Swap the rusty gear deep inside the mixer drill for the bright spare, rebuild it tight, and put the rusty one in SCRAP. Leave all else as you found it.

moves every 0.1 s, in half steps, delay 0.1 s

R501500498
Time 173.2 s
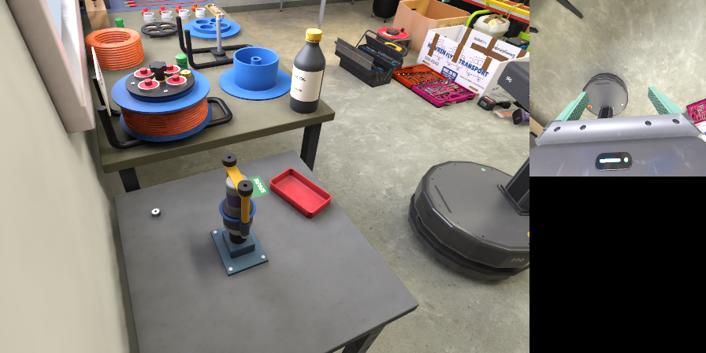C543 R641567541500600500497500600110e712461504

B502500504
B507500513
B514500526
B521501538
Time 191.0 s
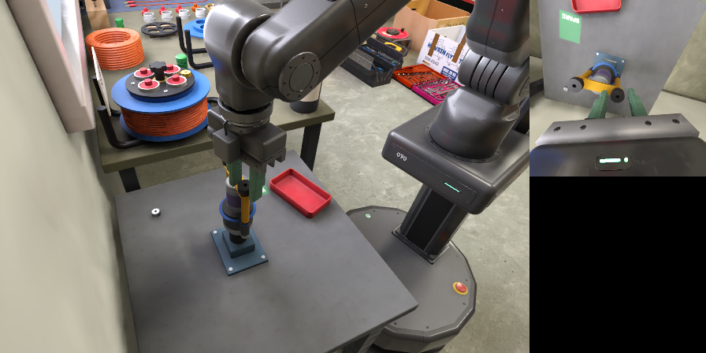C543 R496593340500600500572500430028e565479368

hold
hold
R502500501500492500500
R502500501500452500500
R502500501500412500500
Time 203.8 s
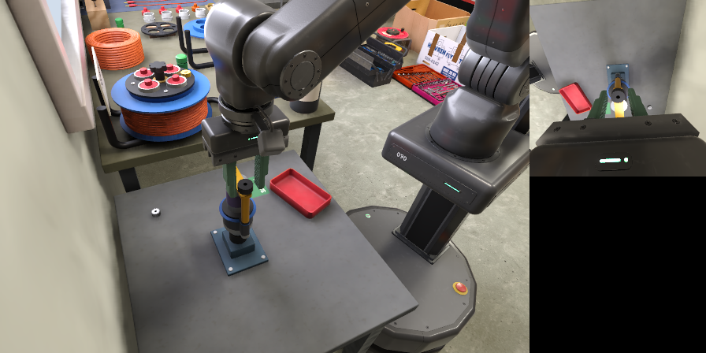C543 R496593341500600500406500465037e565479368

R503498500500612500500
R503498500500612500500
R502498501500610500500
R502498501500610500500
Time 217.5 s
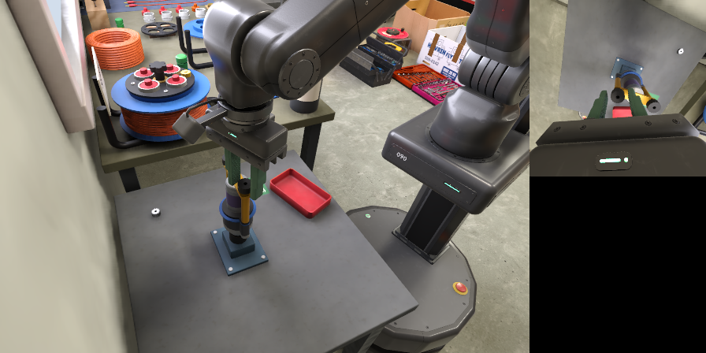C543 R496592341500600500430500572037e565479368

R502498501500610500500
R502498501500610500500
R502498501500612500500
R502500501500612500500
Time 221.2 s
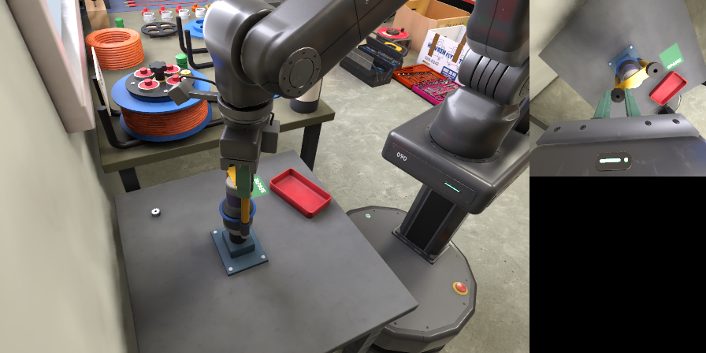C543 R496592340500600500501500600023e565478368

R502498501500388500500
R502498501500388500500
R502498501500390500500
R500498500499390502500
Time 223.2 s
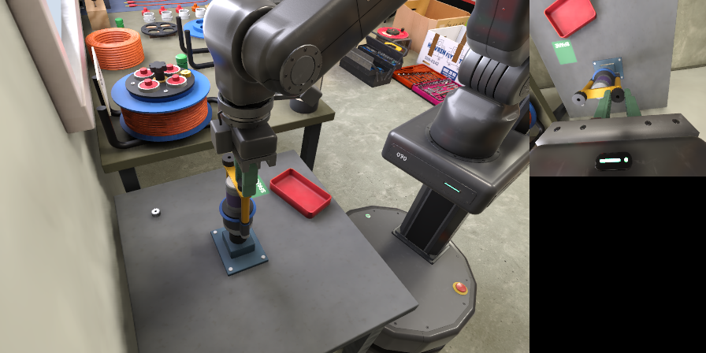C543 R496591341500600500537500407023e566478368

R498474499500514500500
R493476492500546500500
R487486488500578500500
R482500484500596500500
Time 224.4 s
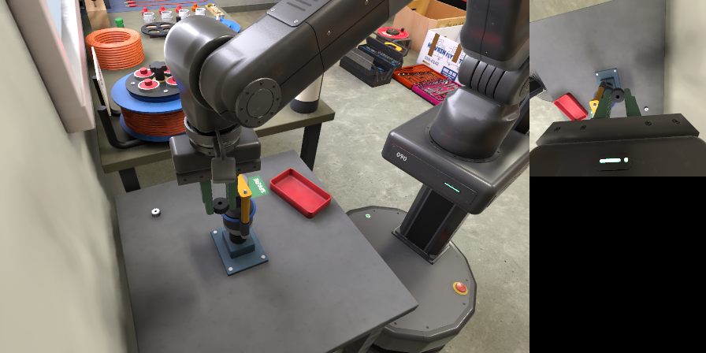C543 R486598333500600500403500477023e557487362

R480562483499606502500
R482560484499606502500
R482560484500606500500
R479566485500606500500
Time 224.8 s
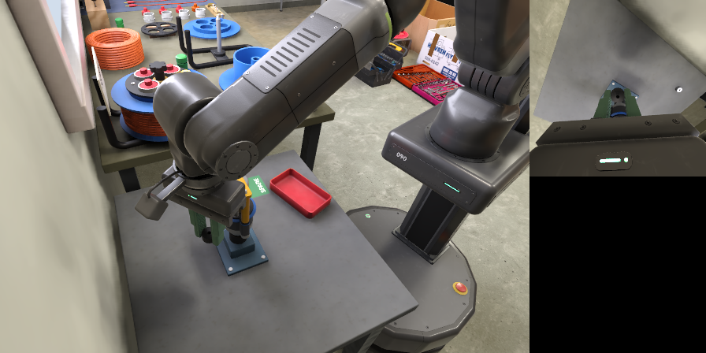C543 R481612329500600500416500554023e550497357

R481574486499602502500
R484584488499590502500
R488590489500574500500
R493580492500550500500
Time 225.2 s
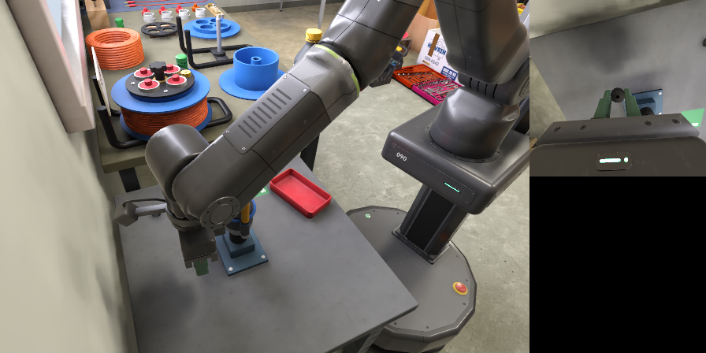C543 R477628326500600500475500597023e543510352

R497560498499526502500
R500538500499510502500
R500524500
R500510500
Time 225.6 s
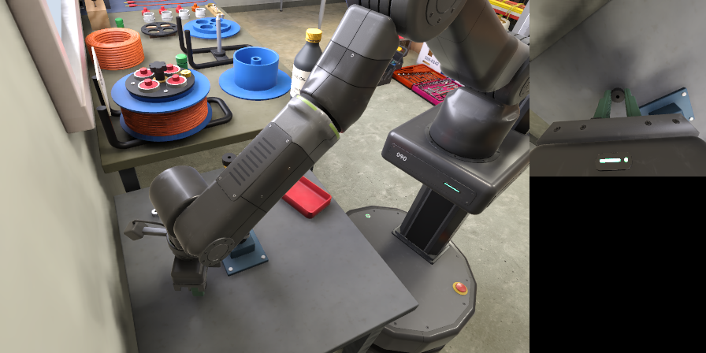C543 R476643325500600500500500600023e539520349

R502502501500500500500
hold
hold
R503502500500500500514
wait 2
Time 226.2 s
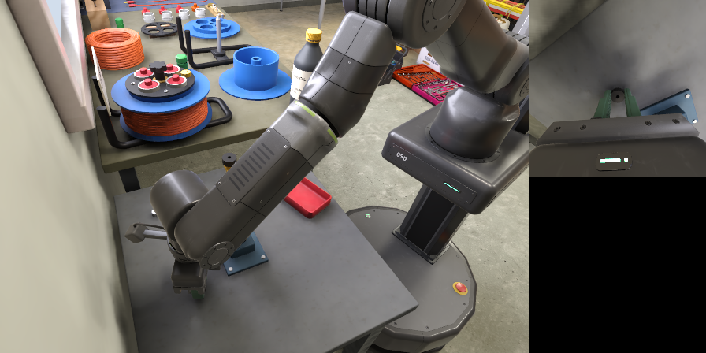C543 R475644325500600500500500600023e538521348

hold
hold
hold
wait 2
R502484501
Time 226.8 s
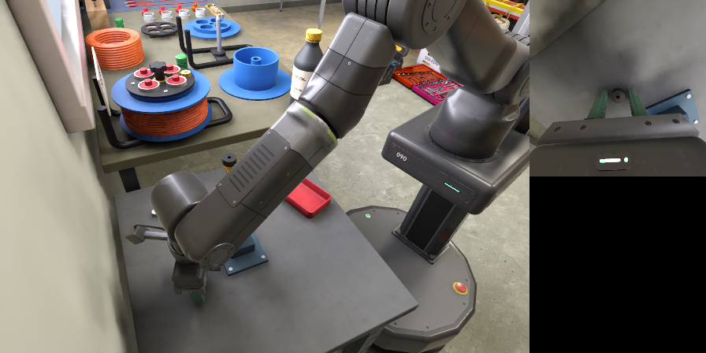C543 R476644325500600500500500600037e538521348

R500468503500502500500
R500446510500512500500
R499428519500528500500
R496414532500556500500
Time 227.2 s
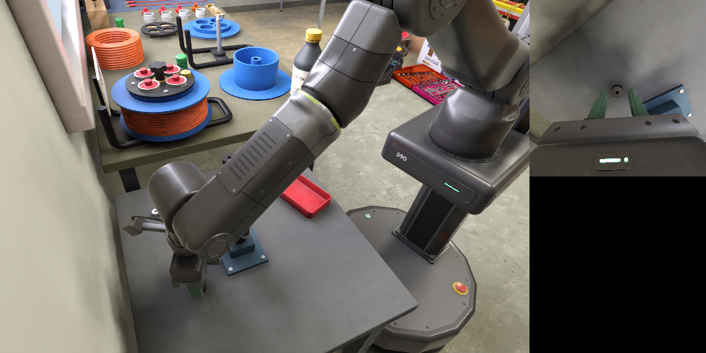C543 R475638325500600500504500600037e540517350

R495408544500582500500
R498406550500592500500
R502406551500596500500
R508408550500600500500
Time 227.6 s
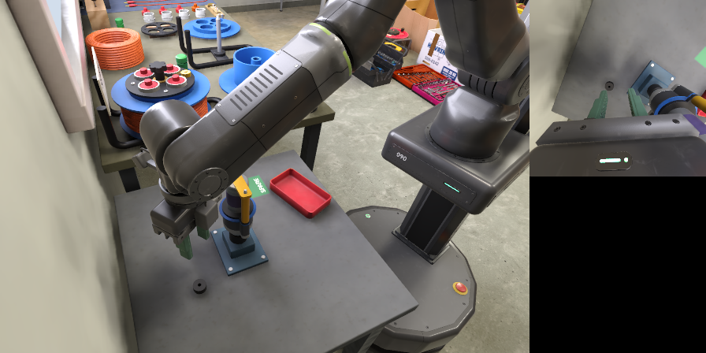C543 R474619334500600500555500584037e544503358

R513408549500600500500
R517410547501602498500
R524414545501602498500
R528432543500602500500
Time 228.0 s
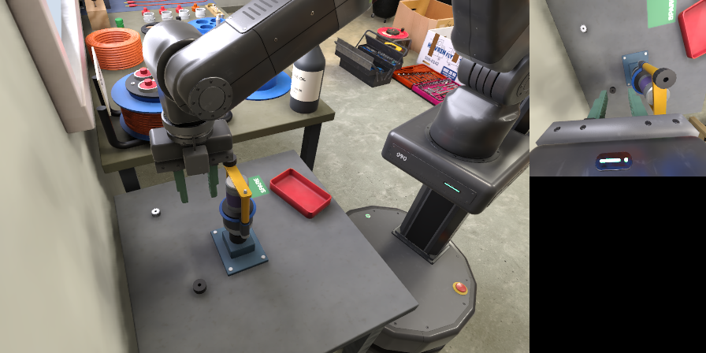C543 R477599345500600500597500522037e551489367

R535450541500602500500
R539468538500600500500
R539482534500594500500
R529508524500568500500
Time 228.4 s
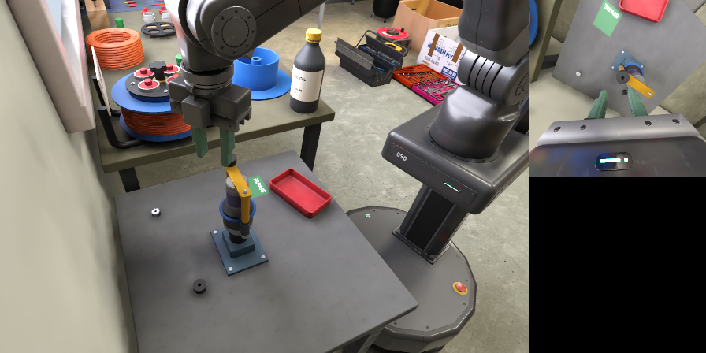C543 R483587354500600500586500449037e560480374

R519530514501540498500
R509534504501518498500
R504524501
R504512501
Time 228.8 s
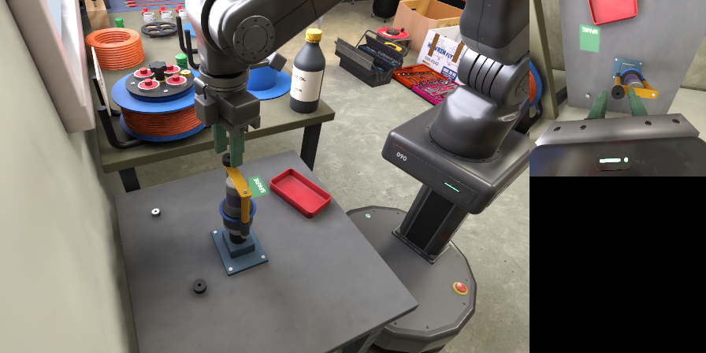C543 R488591357500600500562500422037e561479375

hold
hold
R500498500
R500500500500500500463
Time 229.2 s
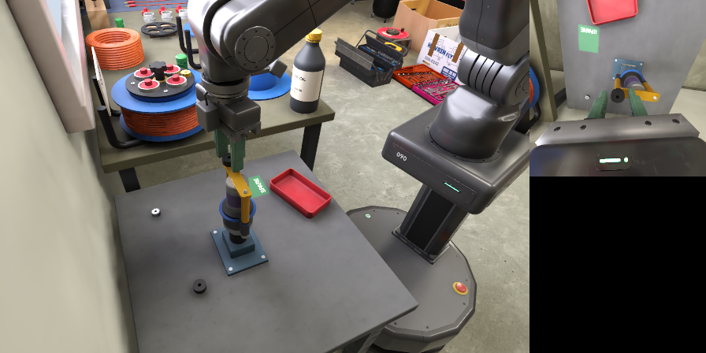C543 R488593357500600500562500422037e560479375

hold
hold
hold
hold
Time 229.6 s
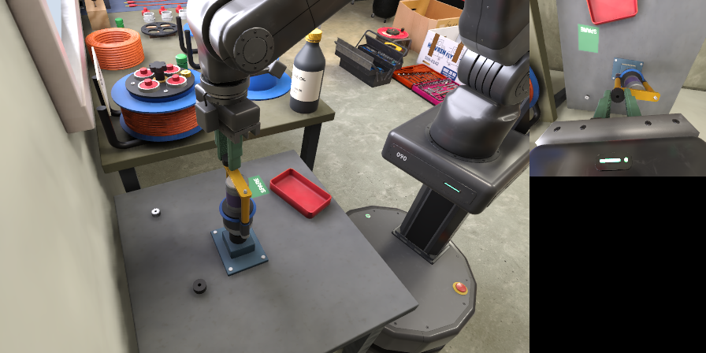C543 R488593357501600500562500422023e560479375

hold
R502498501499492502500
R502498501499454502500
R502498501499412502500
R502498501500392500500
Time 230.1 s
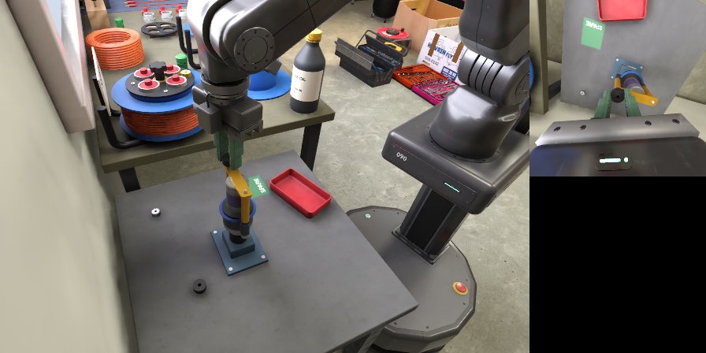C543 R488593357500600500579500439023e560479375

R502498501500390500500
R502498501500390500500
R502498501500390500500
R502498501500390500500
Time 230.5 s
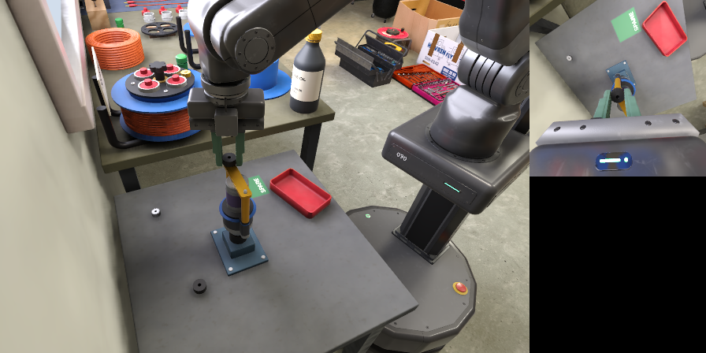C543 R488593357500600500599500517023e560479375

R500498500500390500500
R499498502500388500500
R499498502500388500500
R499498502500390500500
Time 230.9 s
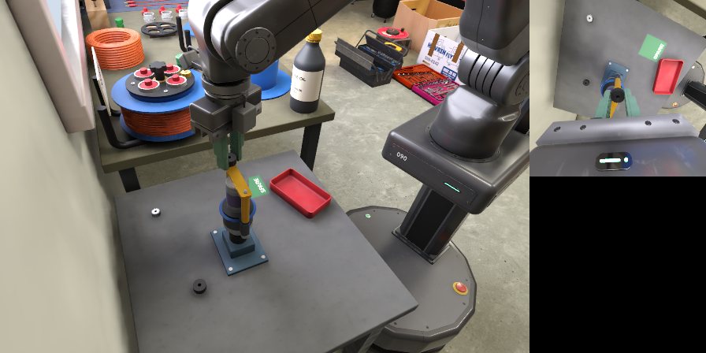C543 R488593357500600500553500585023e560479375

R499498502500390500500
R500498500500390500500
R500498500502390501500
R500498500502388501500
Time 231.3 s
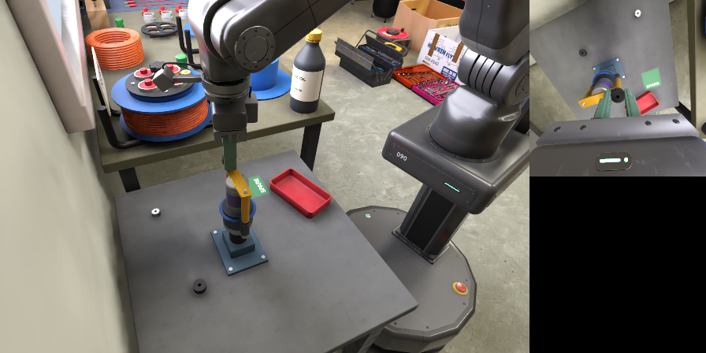C543 R488593357500600500473501596023e560479375

R500498500502388501500
R500498500500390503500
R500498500500390503500
R500498500500388503500
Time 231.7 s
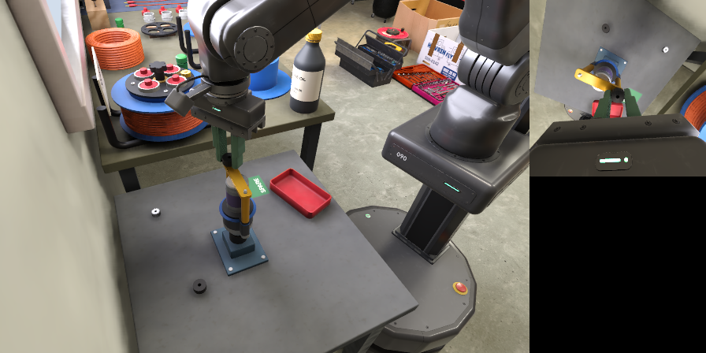C543 R488593357501600500411501545023e560479375

R500498500499388502500
R500498500499390502500
R500498500499390502500
R500498500499390502500
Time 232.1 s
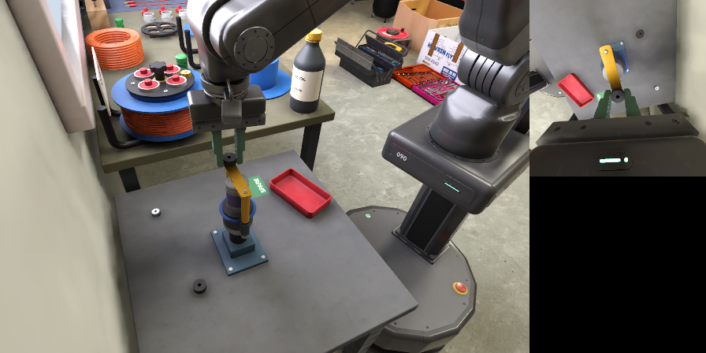C543 R488593357501600500407501463023e560479375

R501498498499390502500
R501498498499388502500
R501498498499388502500
R500498500499390502500
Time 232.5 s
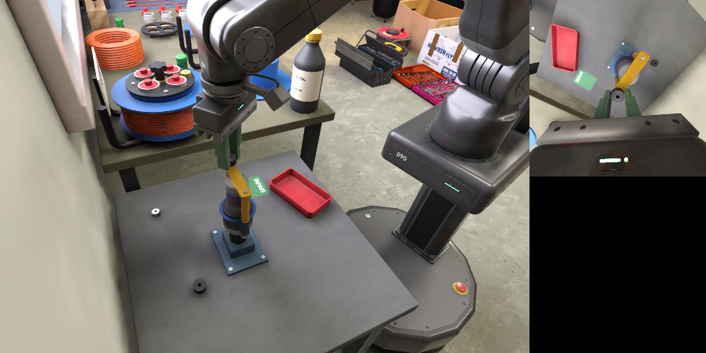C543 R488593357500600500465500406023e560479375

R502498501499398502500
R502498501499436502500
R502498501500476500500
hold
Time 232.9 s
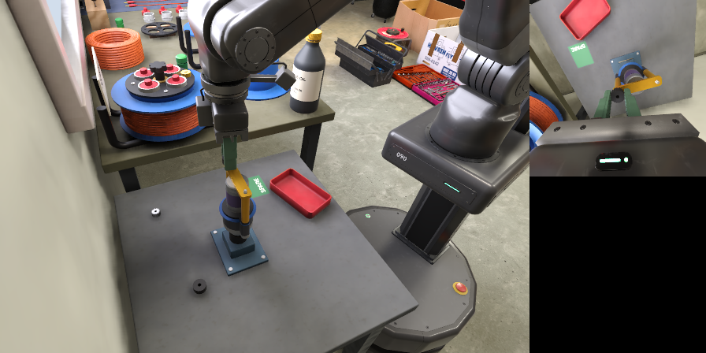C543 R488593357500600500524500403023e560479375

hold
R502498501500502500514
hold
hold
hold
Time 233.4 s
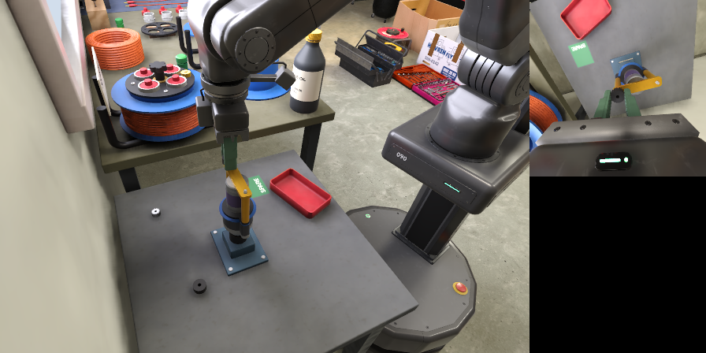C543 R488593357500600500524500403023e560479375

R503498500500508500500
R503498500500546500500
R503498500499588502500
R502498501499606502500
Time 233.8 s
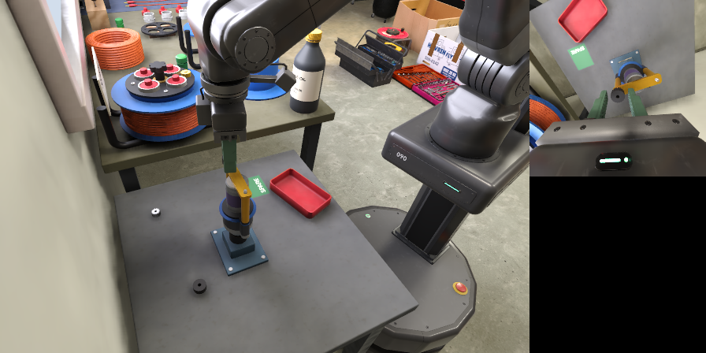C543 R488593357500600500510500400037e560479375

R502498501500610500500
R500500500500610500500
R501500498500610500500
R503498500500610500500
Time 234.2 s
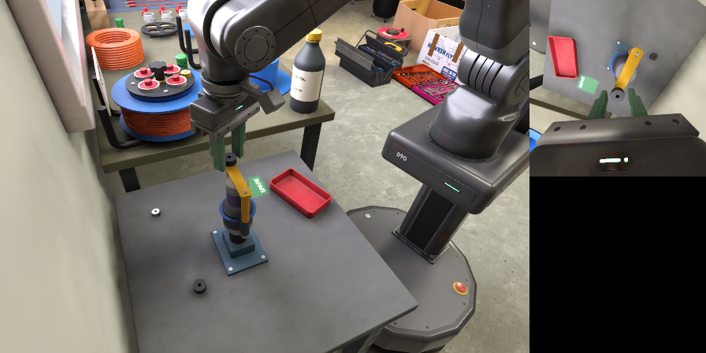C543 R488593357500600500434500425037e560479375

R503498500500612500500
R502498501500612500500
R502498501500610500500
R502498501500610500500
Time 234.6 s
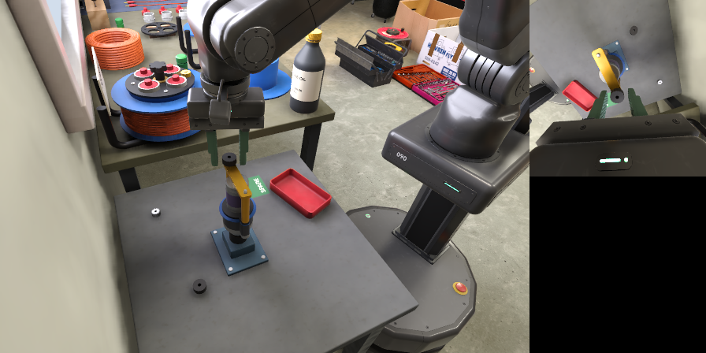C543 R488593357500600500400500499037e560479375

R503498500499610502500
R503498500499610502500
R502498501500612500500
R502500501500612500500
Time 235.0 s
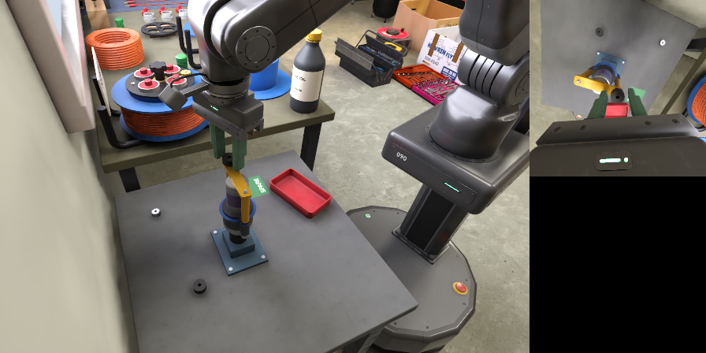C543 R488593357500600500432500573037e560479375

R502500501500610500500
R503498500498610499500
R503498500500610500500
R502498501500610500500
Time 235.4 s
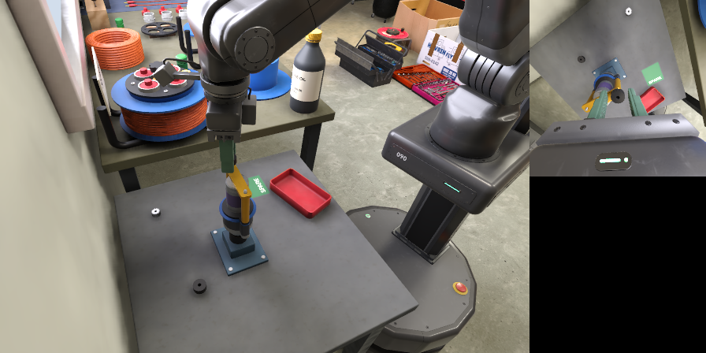C543 R488593357500600500509500600037e560479375

R503498500499610502500
R502498501499612502500
R503498500500612500500
R502498501500610500500
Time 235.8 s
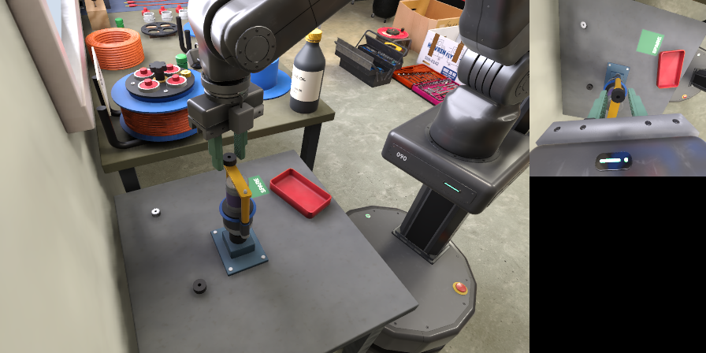C543 R488593357500600500580500560037e560479375

R502500501500610500500
R502498501500610500500
R503498500500604500500
R503498500499564502500
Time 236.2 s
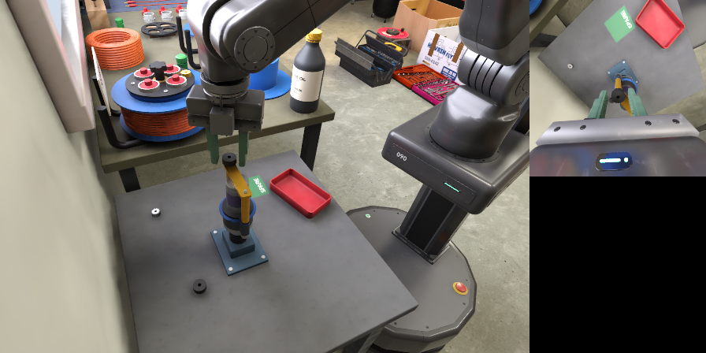C543 R488593357500600500598500481037e560479375

R503498500499522502500
R502498501500504500500
hold
R502500501500500500463
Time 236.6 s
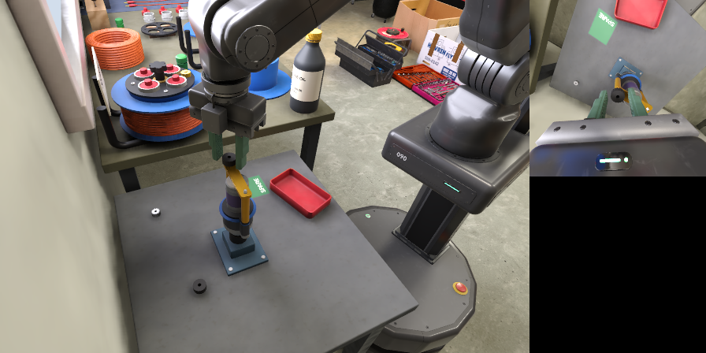C543 R488593357500600500588500453037e560479375

hold
hold
hold
hold
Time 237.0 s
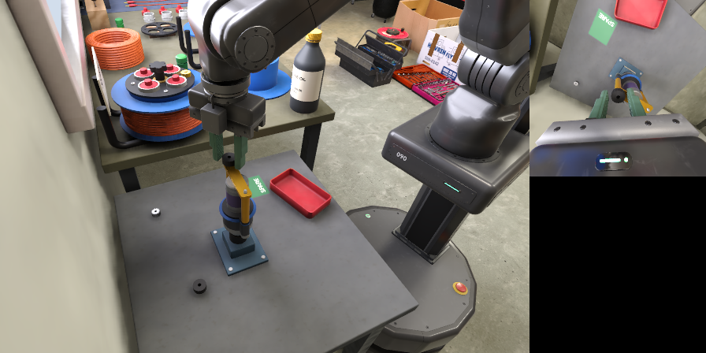C543 R488593357500600500588500453025e560479375

R500498500
R500498500500492500500
R500498500500452500500
R500498500500412500500
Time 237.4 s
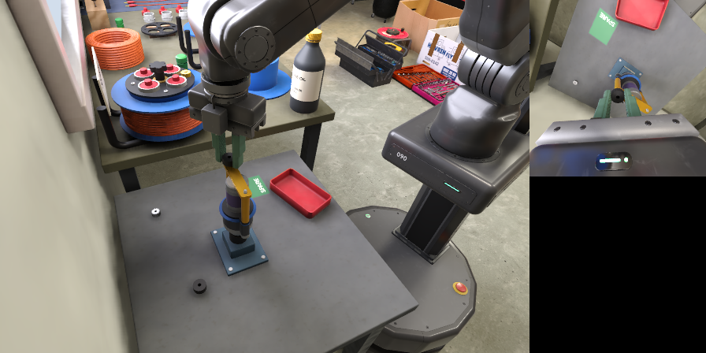C543 R488593357500600500591500460023e560479375

R500498500500392500500
R500498500500388500500
R500498500500388500500
R500498500500388500500
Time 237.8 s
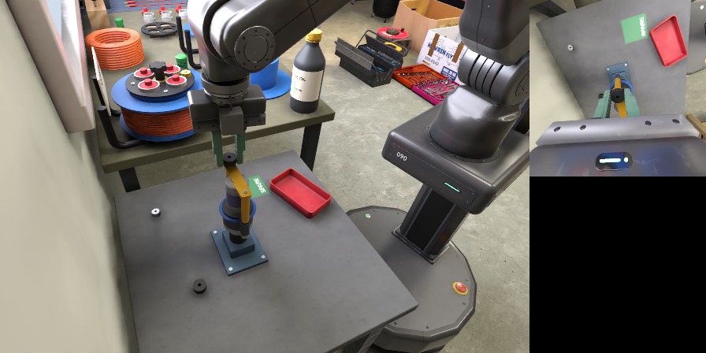C543 R488593357500600500593500537023e560479375

R500498500500388500500
R500498500500388500500
R500498500500388500500
R500498500500388500500
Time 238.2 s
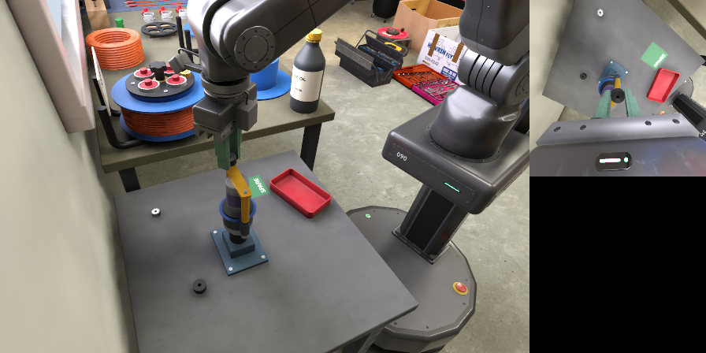C543 R488593357500600500535500594023e560479375

R500498500500388500500
R500498500500388500500
R500498500500388500500
R500498500500388500500
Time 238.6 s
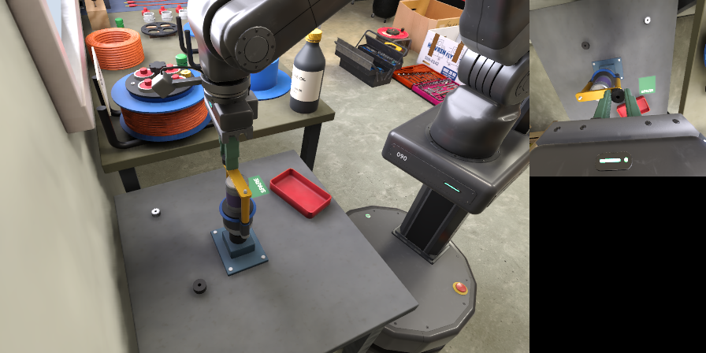C543 R488593357500600500454500589023e560479375

R500498500500388500500
R500498500500388500500
R500498500498388499500
R500498500498388499500
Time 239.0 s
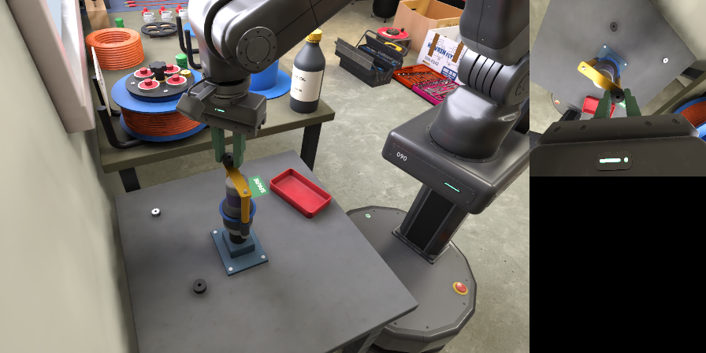C543 R488593357500600500403500525023e560479375

R500498500500388500500
R500498500500388500500
R500498500500388500500
R500498500500388500500
